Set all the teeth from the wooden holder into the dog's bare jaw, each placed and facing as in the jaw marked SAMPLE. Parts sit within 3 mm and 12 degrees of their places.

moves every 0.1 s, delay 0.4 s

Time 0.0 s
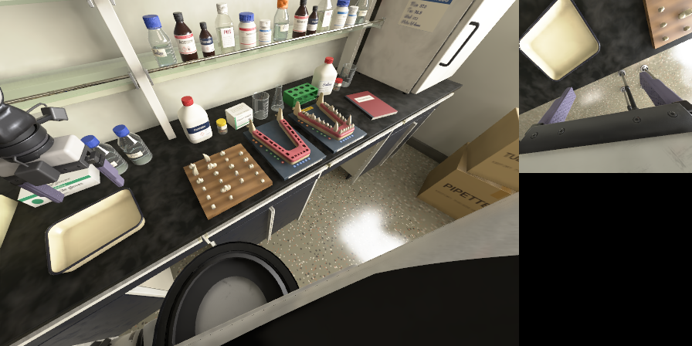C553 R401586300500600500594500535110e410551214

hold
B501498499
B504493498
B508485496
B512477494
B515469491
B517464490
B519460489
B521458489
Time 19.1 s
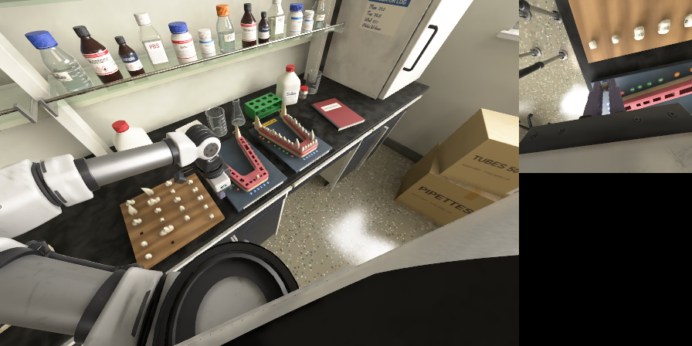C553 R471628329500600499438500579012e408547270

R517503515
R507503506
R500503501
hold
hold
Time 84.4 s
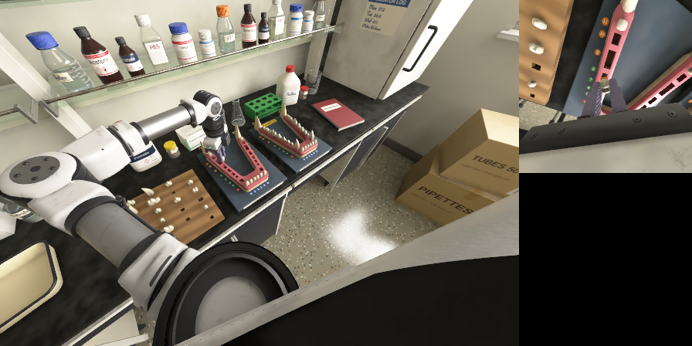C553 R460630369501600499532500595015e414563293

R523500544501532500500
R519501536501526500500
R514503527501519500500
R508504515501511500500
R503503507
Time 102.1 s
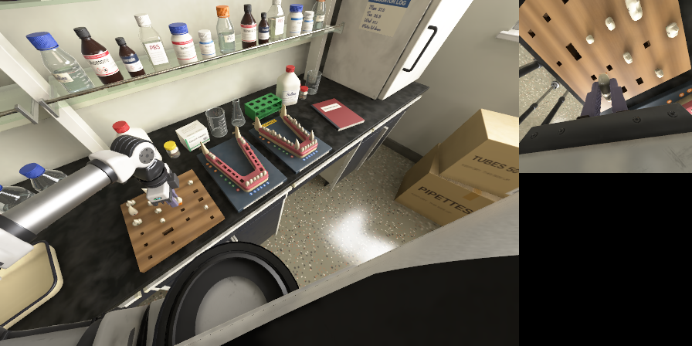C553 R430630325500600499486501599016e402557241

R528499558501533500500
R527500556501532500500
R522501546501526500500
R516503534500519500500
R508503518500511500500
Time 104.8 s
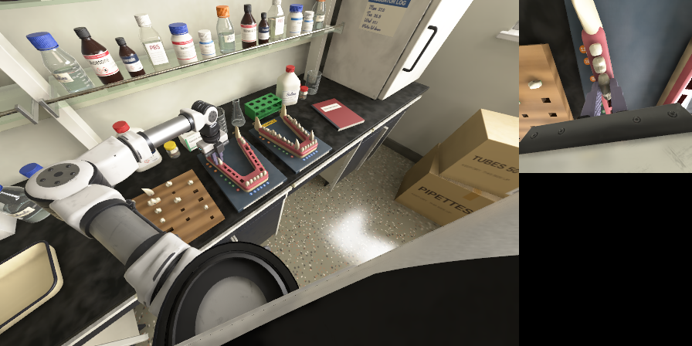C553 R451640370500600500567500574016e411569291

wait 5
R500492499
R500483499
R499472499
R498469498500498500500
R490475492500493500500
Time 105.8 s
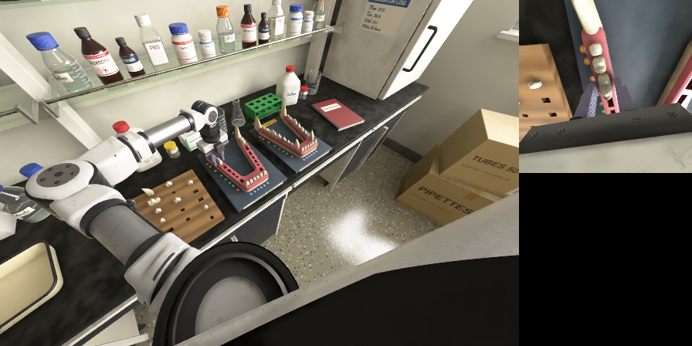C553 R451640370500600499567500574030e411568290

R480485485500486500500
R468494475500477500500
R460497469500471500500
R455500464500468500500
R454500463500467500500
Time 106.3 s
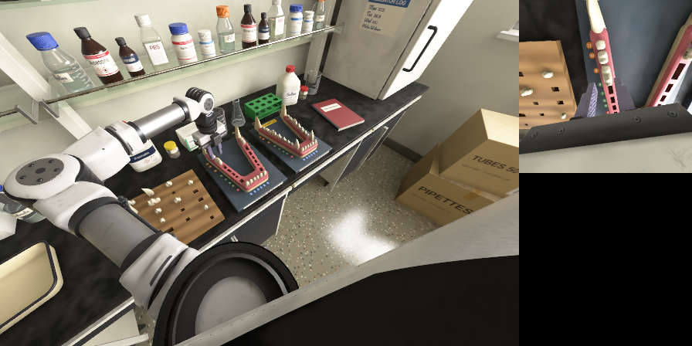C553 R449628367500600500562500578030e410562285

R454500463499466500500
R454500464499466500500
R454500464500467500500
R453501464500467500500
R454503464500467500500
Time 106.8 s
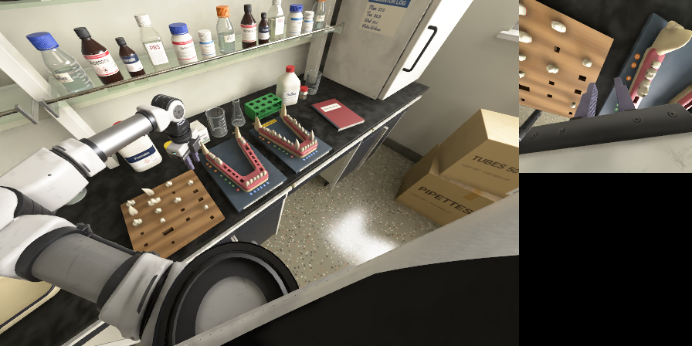C553 R428627351500600500516500599030e403559263

R456506465500469500500
R464511471500475500500
R473515479499481500500
R486516489499489500500
R494514496e499509495
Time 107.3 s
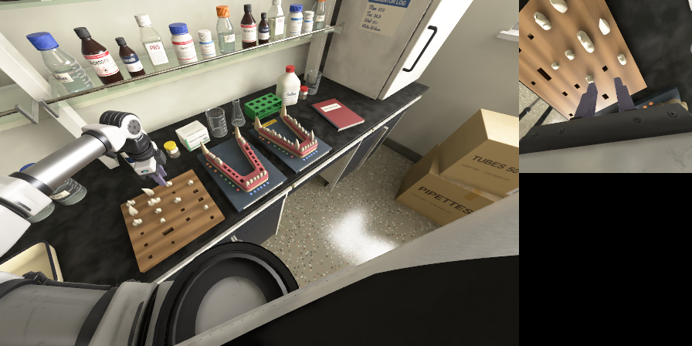C553 R406628333500600500459500591030e402558242

Re499507498
R500503500
hold
R500501500500500500500
R500500500
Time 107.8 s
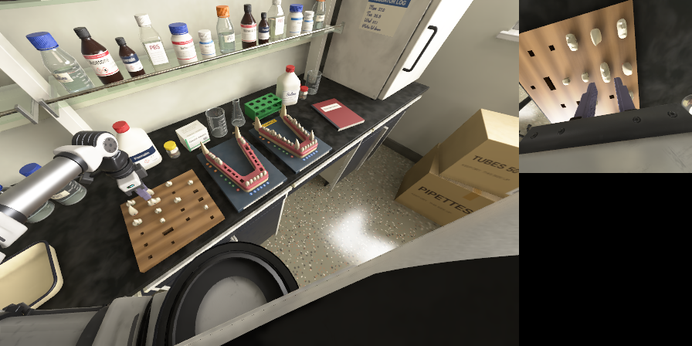C553 R396634325501600500439501579030e401561237

R500505500
R500513500
R500521500
R500523500
R500521500
R500517500
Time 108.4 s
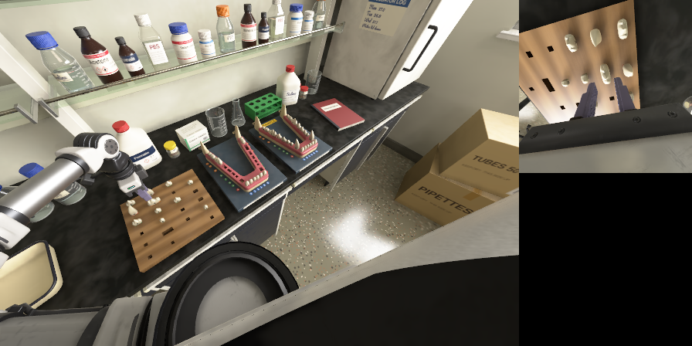C553 R396635325500600500439501579030e401562237

R500513500
R500510500
R500506500
hold
hold
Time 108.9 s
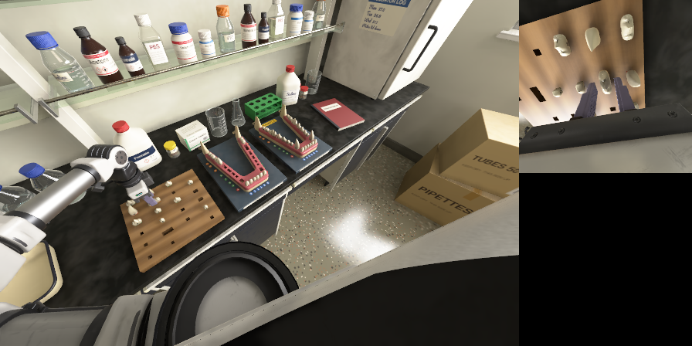C553 R396645325501600500439501579030e400567238

R500500500500500500482
hold
hold
hold
hold
hold
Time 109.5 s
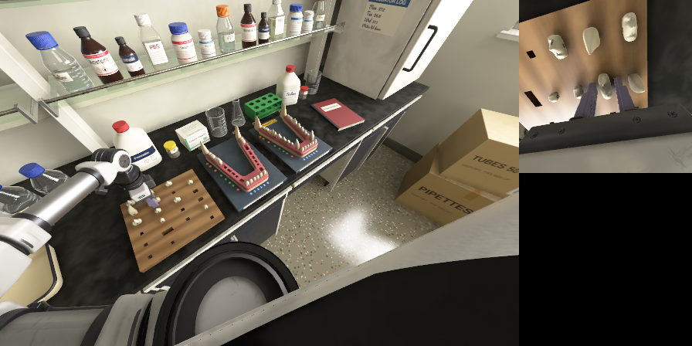C553 R396648325500600500439501579022e400567238

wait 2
R501492500
R501482500
R500469500
R500463500
R504462503500498500500
R511468508500495500500
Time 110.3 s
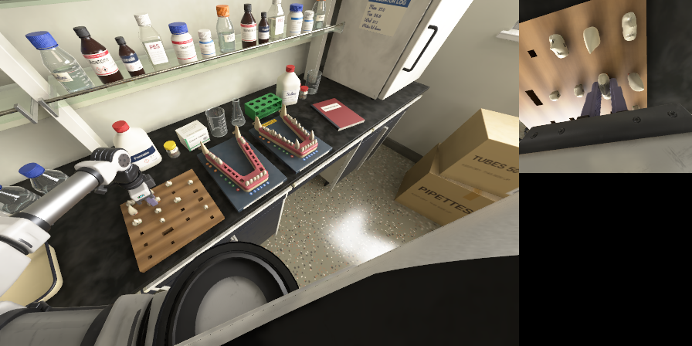C553 R396643325500600500439500579016e400566238

R525479520500488500500
R539491530500482500500
R550498539500477500500
R554500543500475500500
R556500544500473500500
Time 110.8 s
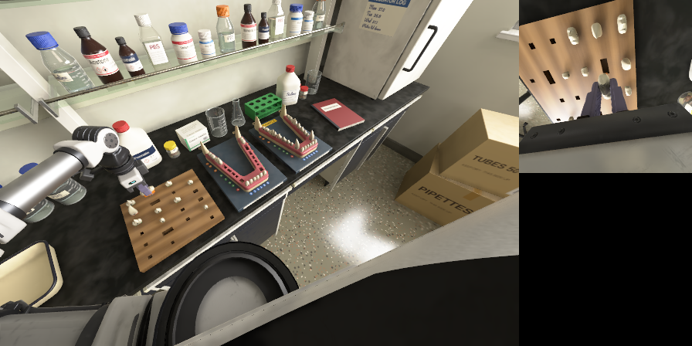C553 R401629329500600500433500574016e402557240

R556500544500473500500
R556500544501473500500
R557500544501473499500
R557500544501473499500
R556499545500473500500
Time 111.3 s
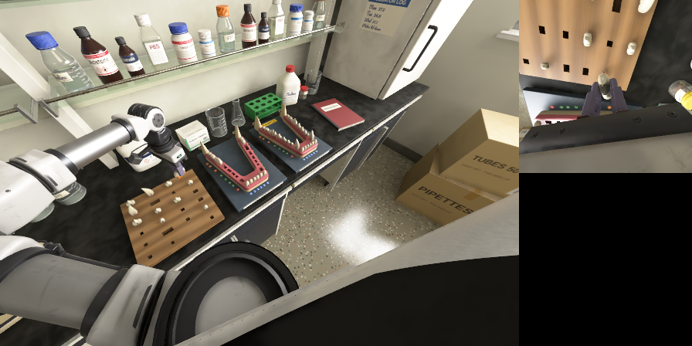C553 R427628350500600499408500539016e405553265

R556499545500473500500
R556500544500473500500
R556500543501473500500
R553501541501474500500
R544503534501479500500
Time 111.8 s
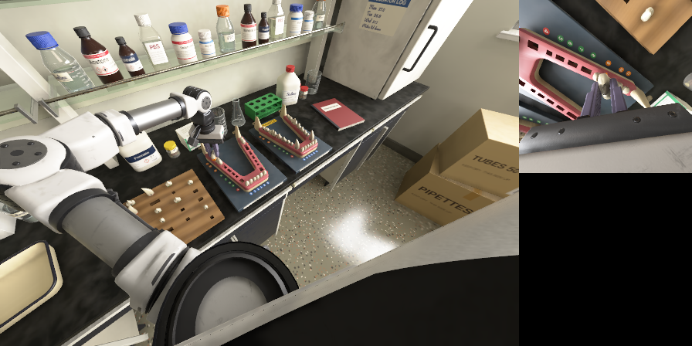C553 R455628372500600499400500494016e417552293

R532506525500485500500
R517507514500491500500
R507507506
hold
hold
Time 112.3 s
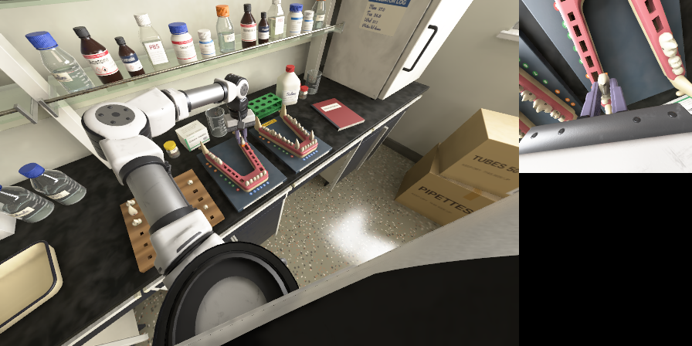C553 R478629391500600499410500456016e434554314

hold
hold
R499506499
R498512499
R499515500
R500512500
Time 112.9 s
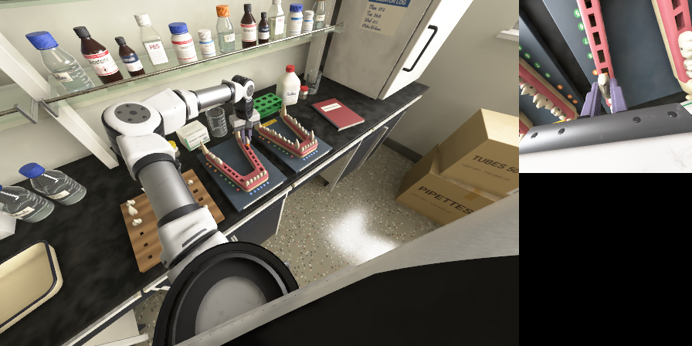C553 R480631392500600500412500453016e436556316

R500510500501500500500
R500508500
R500507500
R500507500
R500506500
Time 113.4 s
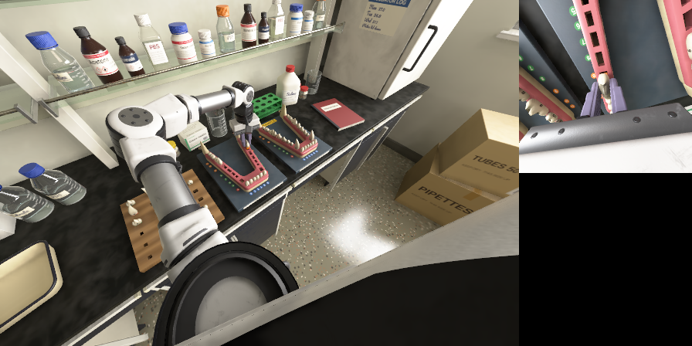C553 R480637392500600500412500453016e436558316

R500504500
R500502500
hold
hold
hold
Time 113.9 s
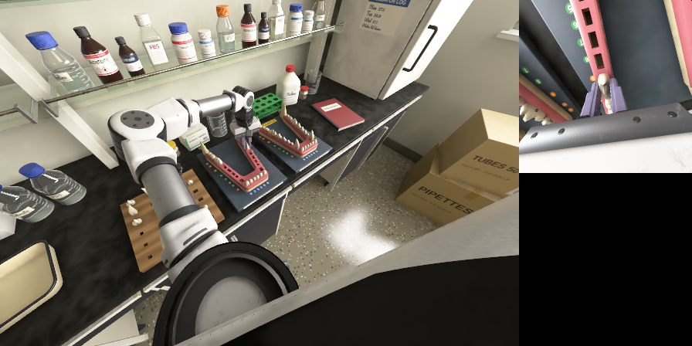C553 R480640392500600500412500453016e435560317

R500500500500500500514
hold
hold
hold
hold
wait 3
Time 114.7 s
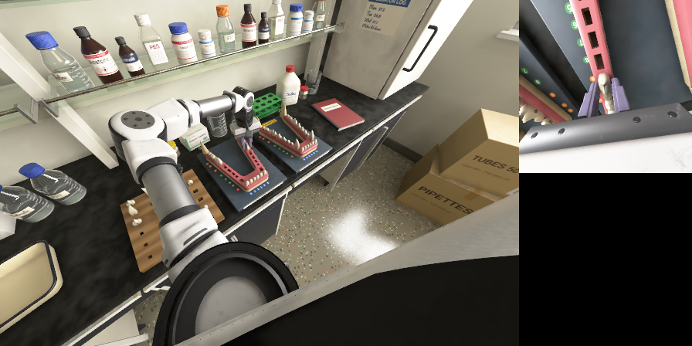C553 R480640392500600500412500453030e435560317

R500492500
R500483500
R499472499
R497469497500501500500
R489474490500505500500
R478484480499510500500
R465493468500515500500
R455498459500519500500
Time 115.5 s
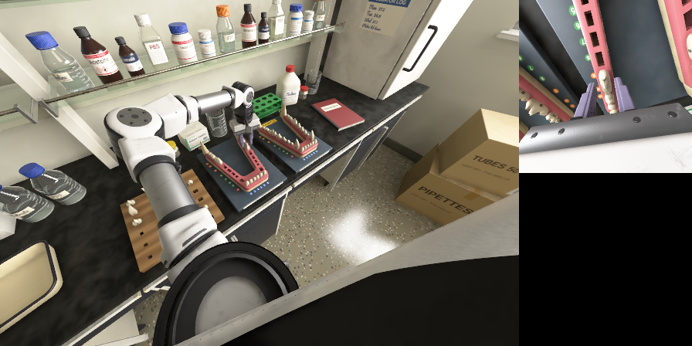C553 R479632392500600501412500453030e435555315

R450500453500522500500
R449500452499522500500
R449500452499522500500
R449500452500522500500
R449501452500522500500
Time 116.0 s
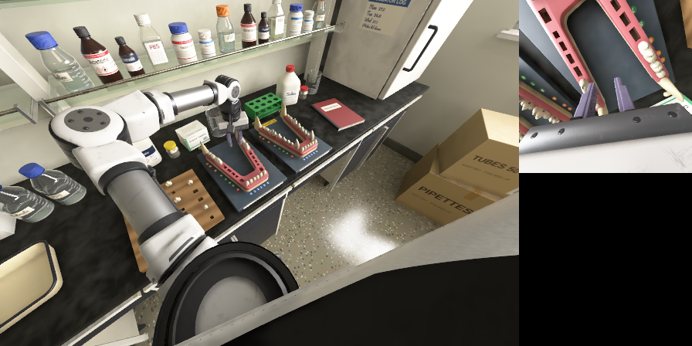C553 R462627375500600501402500479030e420551297

R449501452499522500500
R449501453499523501500
R449500453499523501500
R449500452500522500500
R449500452500522500500
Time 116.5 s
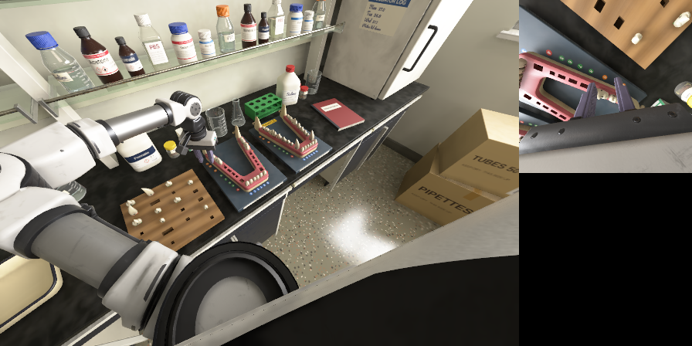C553 R439627353500600501401500513030e406550268

R449500452500522500500
R449500453499523500500
R449503453499522500500
R452506455499521501500
R460512462500518501500
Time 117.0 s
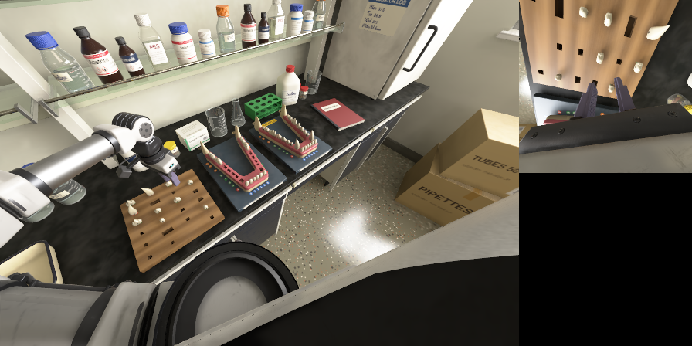C553 R412627327500600501415500553030e403553238

R471516472500514500500
R484517485
R493513494499503500500
R499507499
hold
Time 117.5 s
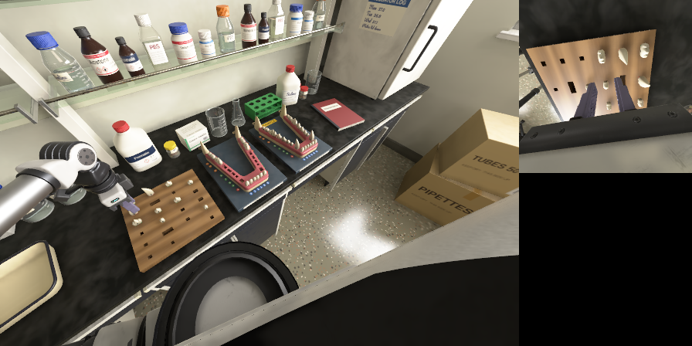C553 R392630308500600501435500576030e406558219

hold
R501509501
R501519501
R501525501
R500524500
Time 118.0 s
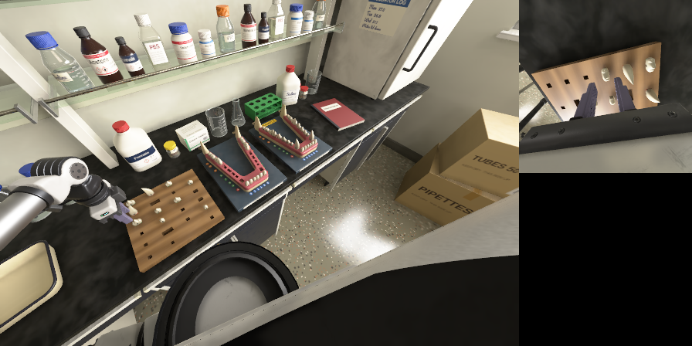C553 R389634305501600500439501579030e405560218

R500520500
R500515500
R500511500
R500508500
R500504500500500501500
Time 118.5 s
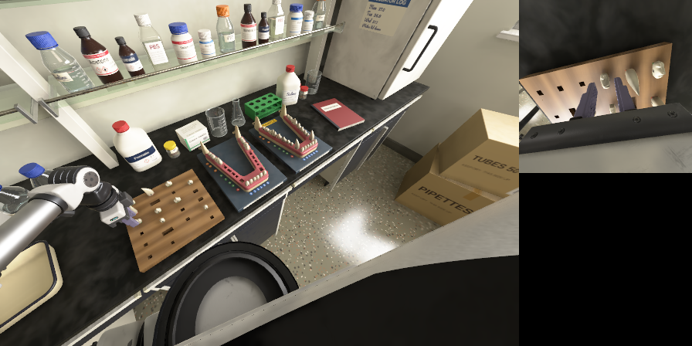C553 R389644305501600500439501579030e404565220

hold
hold
R500500500500500500479
hold
hold
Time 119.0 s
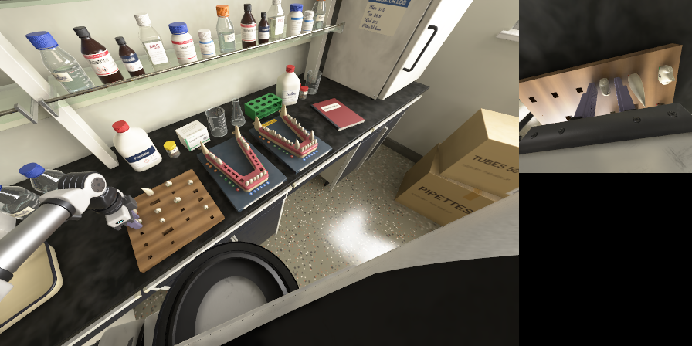C553 R389648305500600500439500579030e404567220

hold
hold
hold
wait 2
R500491500e501499497
R500482500
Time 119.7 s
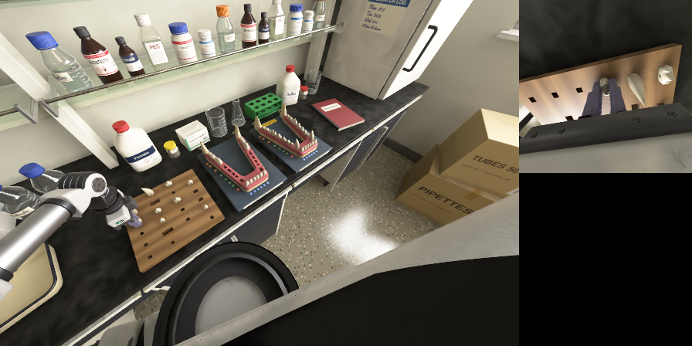C553 R389648305500600500439500579013e404567220

R501470501
R503463502500501500500
R512461509500507500500
R523466518500513500500
R537478531500521499500
R546490539500527499500
R552498543500530500500
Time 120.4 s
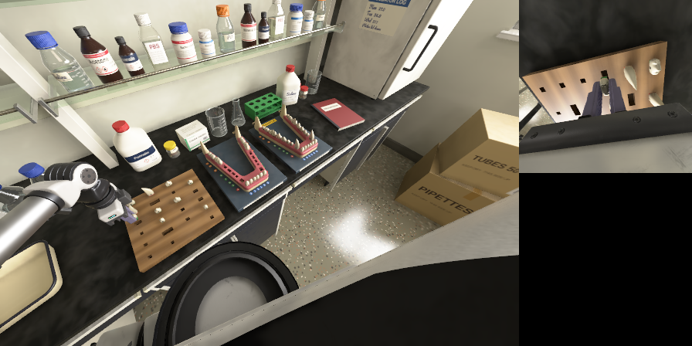C553 R390635306500600500440500580013e405560219

R554500544500531500500
R554500545500531500500
R554500545500531500500
R554500544501530500500
R554500544501530500500
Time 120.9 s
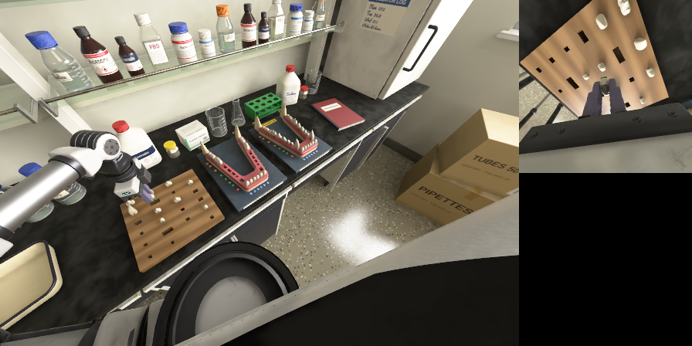C553 R410627323500600500477500597013e402558237

R553500544500531499500
R552500544500531500500
R549500540500528500500
R544500535501524500500
R530500524501517500500
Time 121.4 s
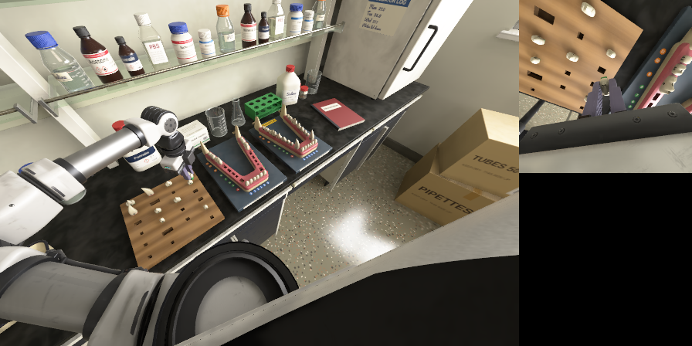C553 R437627345499600500530500595013e403559266

R517500514501510500500
R506500505
hold
hold
hold
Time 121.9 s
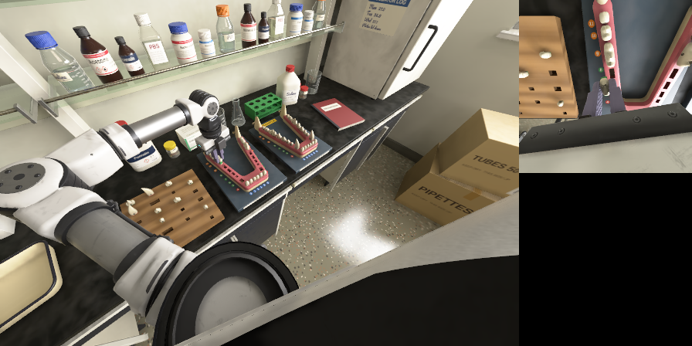C553 R457627362499600500566500575013e410561287

hold
hold
R499500500
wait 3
R500506500
R500513500499500500500
R501518500
R501517501
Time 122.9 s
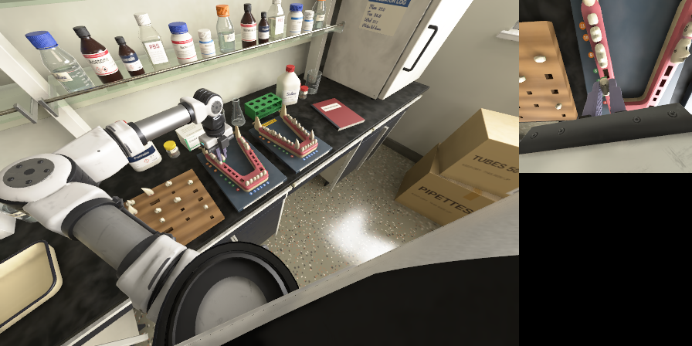C553 R458628363500600501567500574013e411561287

R500514500
R500511500
R500509500
R500509500
R500508500
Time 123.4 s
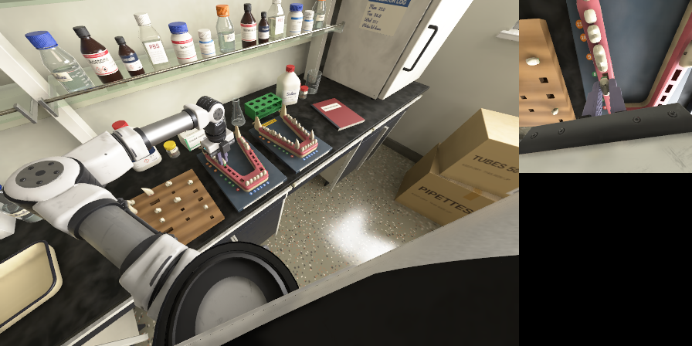C553 R458635363500600500567501574013e411565288

R500507500
R499506500
R499504500
R499502500500500500500
hold
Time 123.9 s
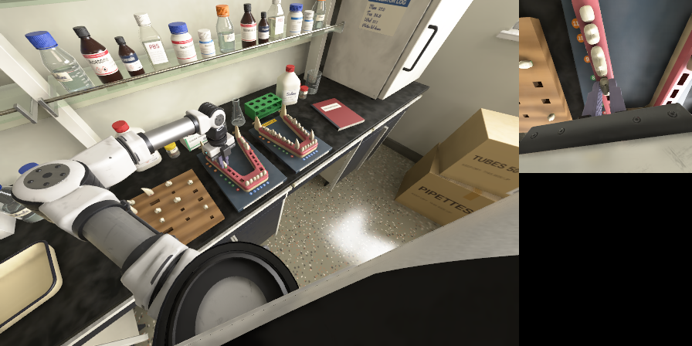C553 R458639363500600500567500574013e410567289

hold
hold
R499501500500500500517
hold
hold
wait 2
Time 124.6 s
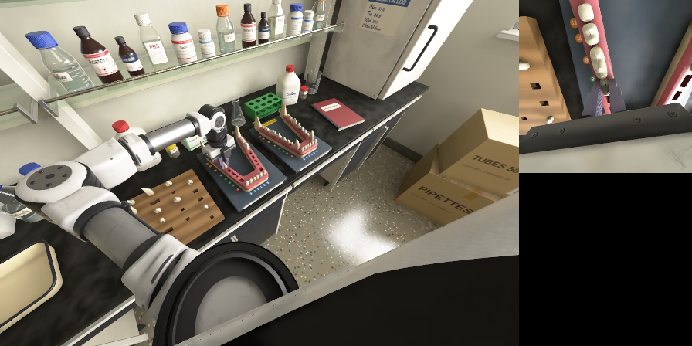C553 R458640363500600500567500574013e410568289

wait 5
R501499500
hold
R501500500
hold
hold
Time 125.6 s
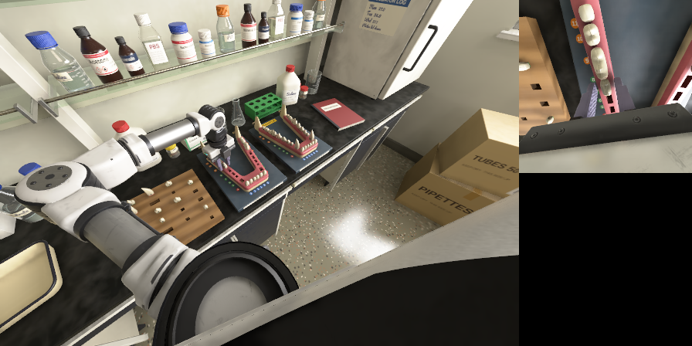C553 R458640363500600500567500574030e410568288

hold
R500492500
R500484500
R500478500
R499478499
R495485497500498500500
R488493494500494500500
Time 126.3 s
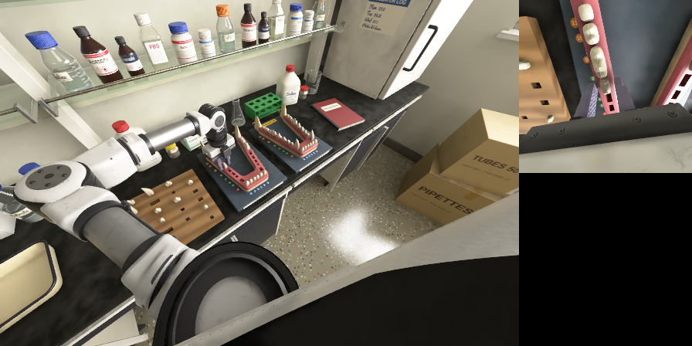C553 R458636363500600500567500574030e410566288

R472499487500486500500
R456500480500479500500
R442500474500473500500
R438500471499471500500
R436500470499469500500
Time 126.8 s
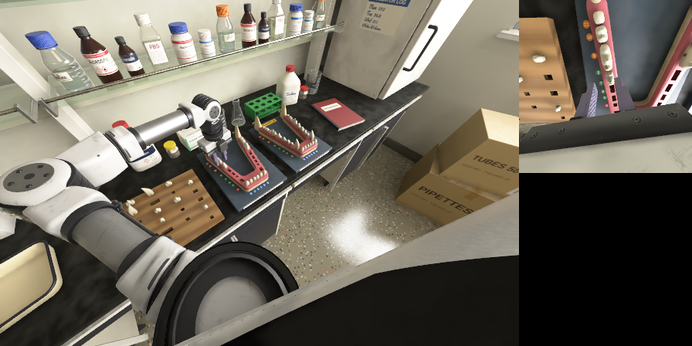C553 R453631361500600500560500580030e409563283

R436501470500469500500
R435500470500469500500
R435500470500469500500
R435500470500470501500
R436500470500470501500
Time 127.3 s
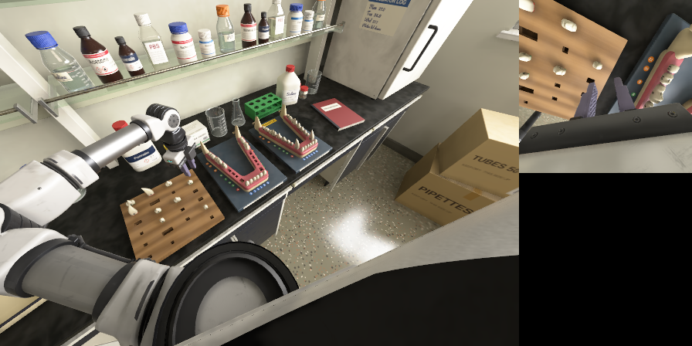C553 R423631346500600500515500599030e402561260

R437500471499470500500
R439501472499471500500
R450504477500476500500
R463506482500482501500
R480507490500490501500
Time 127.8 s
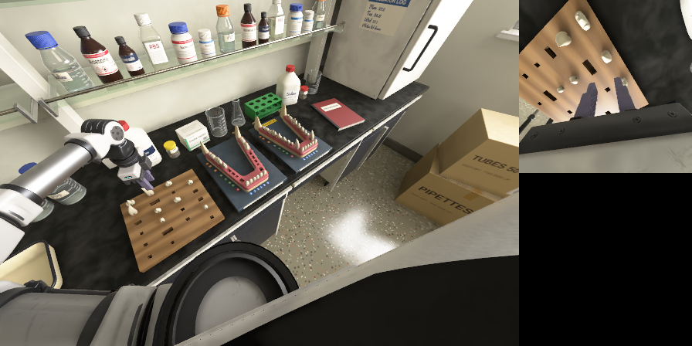C553 R391631331500600500462500593030e401561243

R491507496
hold
R500502501500500500500
hold
hold
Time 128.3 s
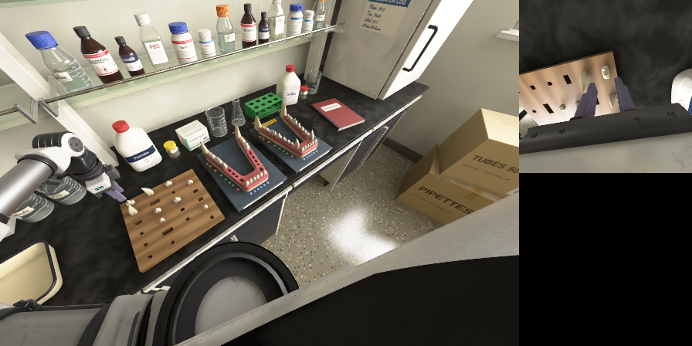C553 R375634323500600500439500579030e401563239

hold
R500508500
R500517500
R500524500
R500523500
R501519500
R501515500
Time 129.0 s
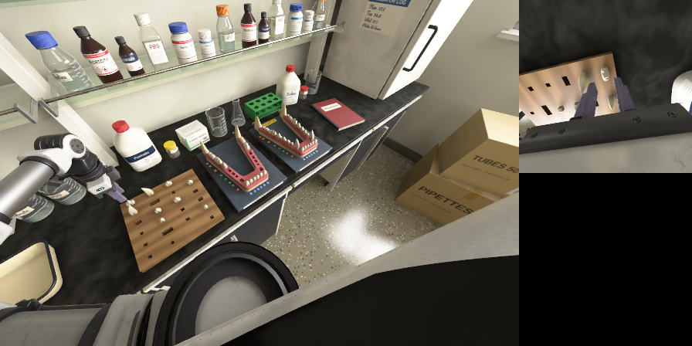C553 R375636324500600500439500579030e400564239

R500511500
R500508500
R500504500
hold
hold
